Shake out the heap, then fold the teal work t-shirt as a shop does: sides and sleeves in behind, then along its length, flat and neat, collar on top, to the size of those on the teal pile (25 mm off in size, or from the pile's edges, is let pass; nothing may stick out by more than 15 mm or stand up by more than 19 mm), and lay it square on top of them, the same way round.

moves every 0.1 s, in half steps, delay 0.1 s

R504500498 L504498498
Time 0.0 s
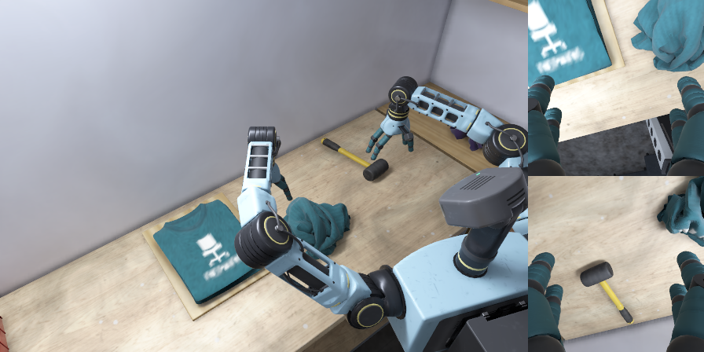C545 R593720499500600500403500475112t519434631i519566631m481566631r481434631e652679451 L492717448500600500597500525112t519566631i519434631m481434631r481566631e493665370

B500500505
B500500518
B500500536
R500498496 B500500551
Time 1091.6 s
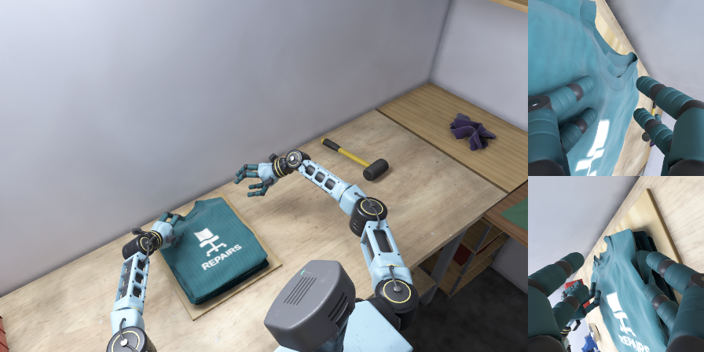C545 R472753497416553508553585495058t519463631i519537631m481537631r481463631e564725431 L415762460526554580517416551037t519526631i519473631m481473631r481527631e416727340

L501532497
L501528497
L502522495
hold
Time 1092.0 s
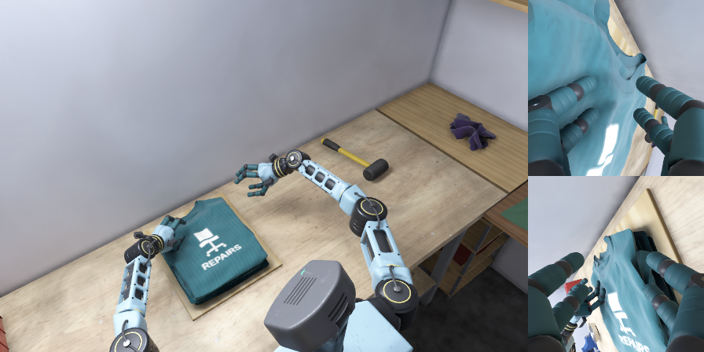C545 R472753497416553509553585495058t519463631i519537631m481537631r481463631e564725431 L415767460526554580517416551036t519526631i519474631m481475631r481527631e416729340

Lm500498500
hold
L502504499i500496501m500495501
hold
Li500495501m500494501
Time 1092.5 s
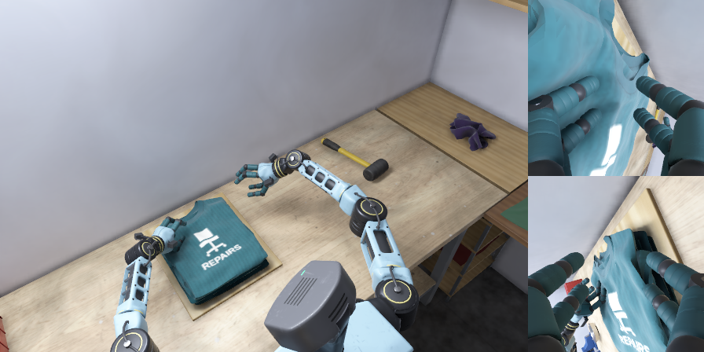C545 R472753497416553509553585495058t519463631i519537631m481537631r481463631e564725431 L415768459526554580517416551034t519526631i519476631m481477630r481527631e417730340

Li500495501m500493501
Li500494501m500493501
Lm500493501
Li500494501m500492501
L501498497i500494500
L501490497i500494500m500492501
L501476497i500494500m500492501
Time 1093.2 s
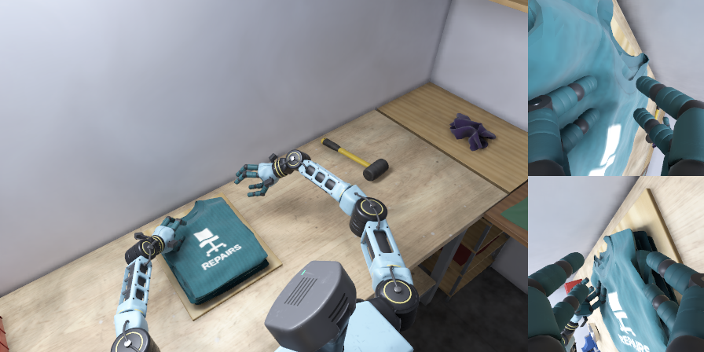C545 R472753497416553509553585495058t519463631i519537631m481537631r481463631e564725431 L415768460526554580517416551036t519526631i519474631m481474631r481527631e417730341

L501466497
L503464497500498500500
L504470500
L512480512502494499500i500502500m500502500
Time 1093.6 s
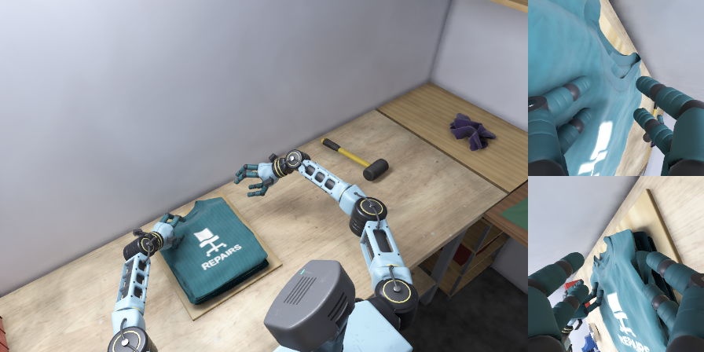C545 R472753497416553509553585495058t519463631i519537631m481537631r481463631e564725431 L415763460526554580517416552041t519526631i519469631m481468632r481527631e416727340

L521490526502492499500i500504500m500505500
L527496534500490500500
L523500531500490500500
L518506520m500502499
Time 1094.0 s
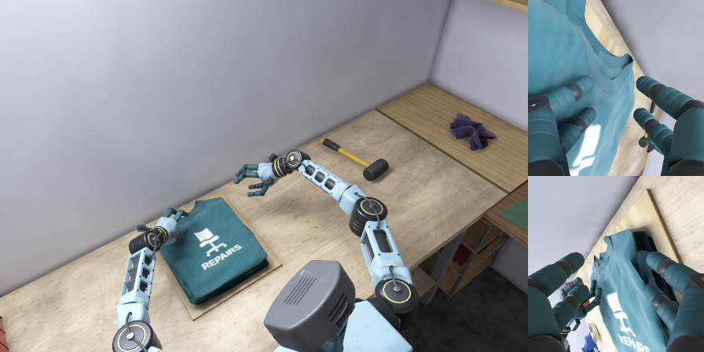C545 R472753497416553509553585495058t519463631i519537631m481537631r481463631e564725431 L418762464523554581515416552038t519526631i519472631m481472632r481527631e418726343

L510516507
L504526498500498500500
L500532496
L500530496
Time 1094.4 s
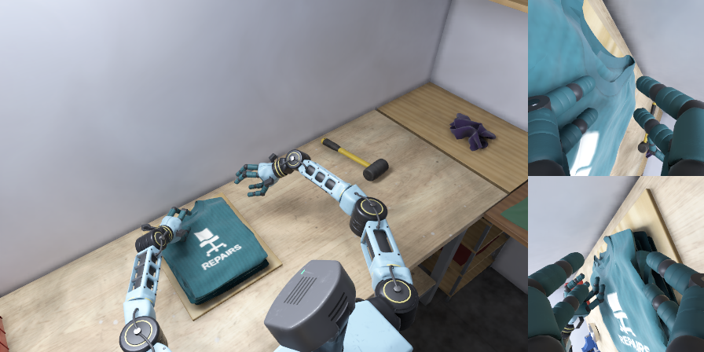C545 R472753497416553509553585495058t519463631i519537631m481537631r481463631e564725431 L419765467521554581513416552037t519526631i519473631m481473631r481527631e421727346

L500526496
L503516497
Lm500499501
L501506497
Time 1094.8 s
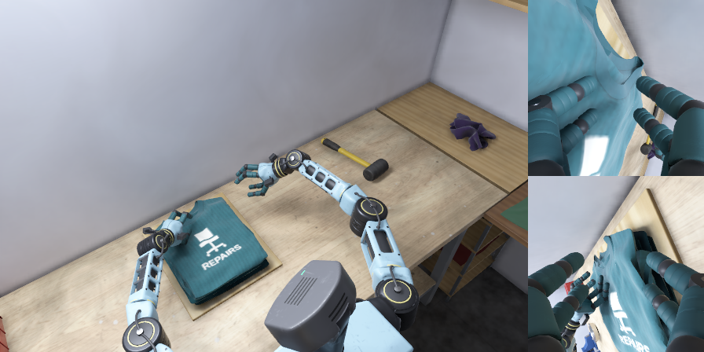C545 R472753497416553509553585495058t519463631i519537631m481537631r481463631e564725431 L419768466520554581513416553035t519526631i519475631m481475630r481527631e422729346

hold
Lm500496501
Li500497501
Lm500495501
Li500496501
Lm500494501
Li500496500
L501500497m500493501
L501494497i500496500
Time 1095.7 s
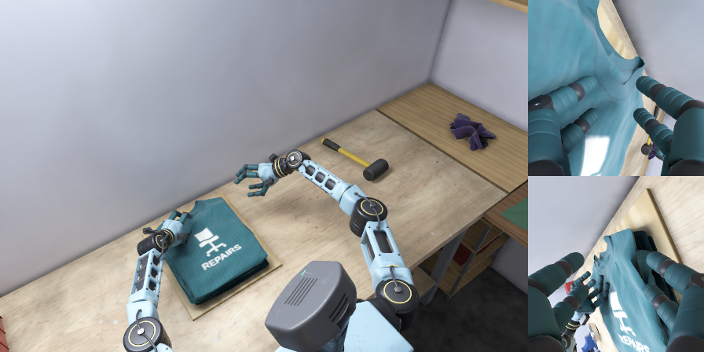C545 R472753497416553509553585495058t519463631i519537631m481537631r481463631e564725431 L419768466520555581513416553036t519526631i519475631m481475631r481527631e422729347

L501484497i500496500
L501470497i500496500m500494501
L503462497
L504464494
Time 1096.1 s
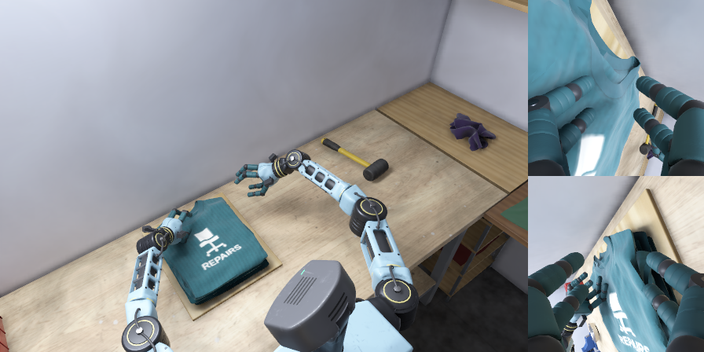C545 R472753497416553508553585495058t519463631i519537631m481537631r481463631e564725431 L419766467520555581513416553039t519526631i519472631m481471632r481527631e422728346

L507474492502502499500i500501500m500501500
L517484490502504499500i500502500m500504499
L524494491i500503500
L528498489500506500500e497492497
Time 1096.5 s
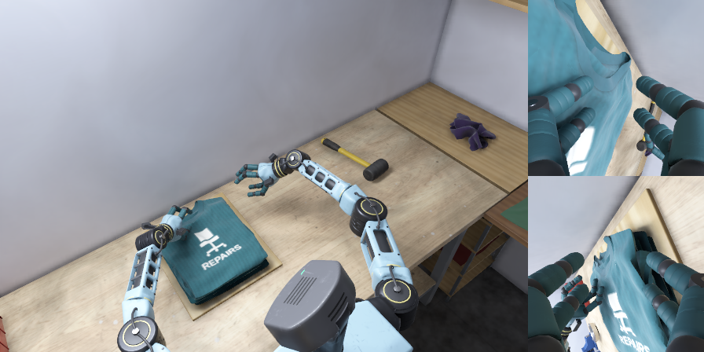C545 R472753497416553509553585495058t519463631i519537631m481537631r481463631e564725431 L421762466522554581514416552039t519526631i519472631m481471632r481527631e420725345

L522502490
L514508492
L506518495
L502530495
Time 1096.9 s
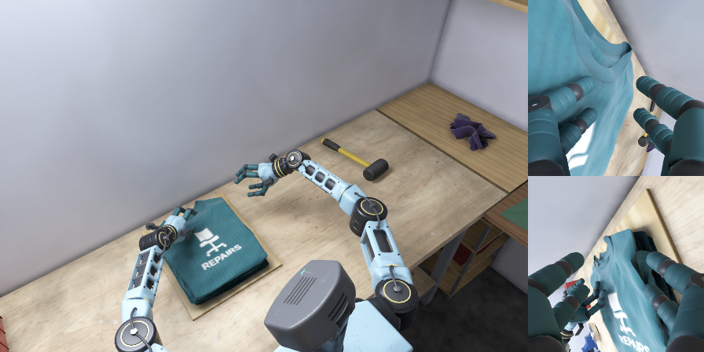C545 R472753497416553508553585495058t519463631i519537631m481537631r481463631e564725431 L424763465523554581515416552037t519526631i519473631m481473631r481527631e419724344

L502532495
L502530495
L502522495
hold
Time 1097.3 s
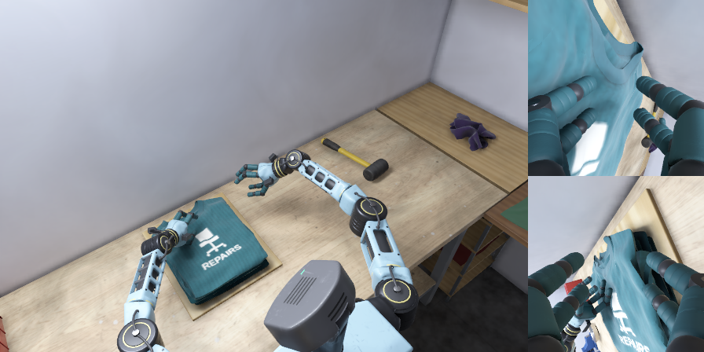C545 R472753497416553509553585495058t519463631i519537631m481537631r481463631e564725431 L424768465523554581515416552036t519526631i519474631m481473631r481527631e420727344

L501506497
Li500497501
Li500496501
Li500495501
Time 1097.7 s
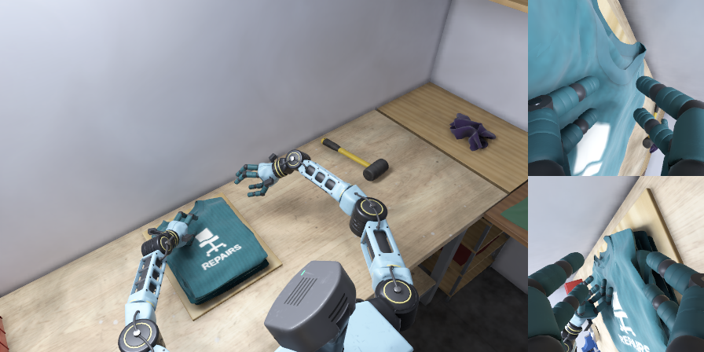C545 R472753497416553509553585495058t519463631i519537631m481537631r481463631e564725431 L424768465523554581515416552034t519526631i519476631m481475631r481527631e420728345

Lm500498501
Li500494501m500497501
hold
Li500493501
hold
L501496497i500493501m500497500
L501490497i500493501
L501476497i500493501m500497500
L501464497
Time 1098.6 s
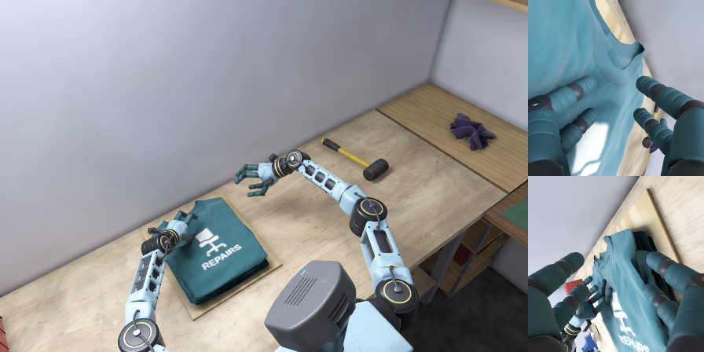C545 R472753497416553508553585495058t519463631i519537631m481537631r481463631e564725431 L424767465523555580515416552037t519526631i519473631m481473631r481527631e420727345

L502462495502502499500i500495501
L505470491502504499500m500501500
L511480480502508499500i500503500
L516490468503510501500i500505499
